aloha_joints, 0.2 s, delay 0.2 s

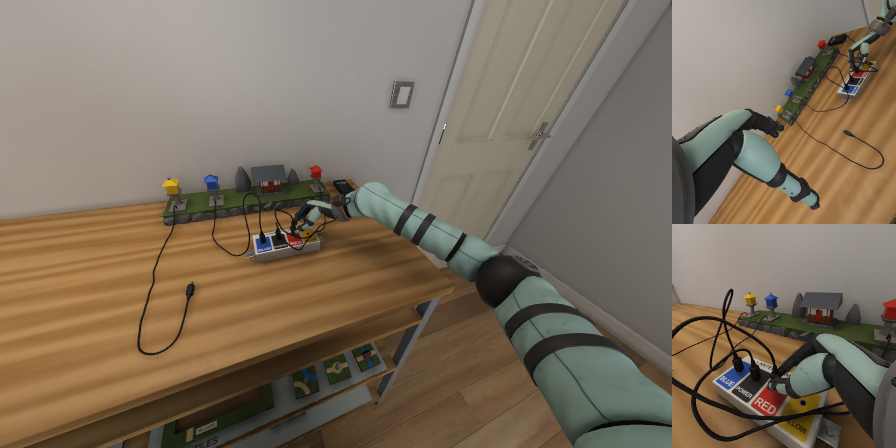R joints 76 48 -48 74 118 -51 37, 662 -63 56, -19 73 -65, 95 30 6, 0, tips 14 31 105, 13 50 106, 6 37 53. L joints 127 94 -66 110 139 -110 75, 456 271 312, 0 0 -100, -99 16 0, 81, tips 13 10 103, 18 -89 104, 3 -90 105. Torso joints 160. Base. Camera 209 -24 407, 77 -24 -59, -26 -96 6
[2.218, 1.648, -1.148, 1.920, 2.427, -1.920, 1.309, 1.00, 0.013, 0.010, 0.103, 0.018, -0.089, 0.104, 0.003, -0.090, 0.105, 1.330, 0.837, -0.842, 1.296, 2.056, -0.882, 0.641, 0.00, 0.014, 0.031, 0.105, 0.013, 0.050, 0.106, 0.006, 0.037, 0.053, 0.160, 0.000, 0.000, 0.000]

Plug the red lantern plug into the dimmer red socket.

[2.217, 1.645, -1.149, 1.916, 2.425, -1.920, 1.307, 1.00, 0.013, 0.010, 0.103, 0.018, -0.089, 0.104, 0.003, -0.090, 0.105, 1.319, 0.828, -0.842, 1.287, 2.053, -0.878, 0.627, 0.00, 0.015, 0.053, 0.096, 0.017, 0.029, 0.097, 0.006, 0.038, 0.053, 0.160, 0.000, 0.000, 0.000]
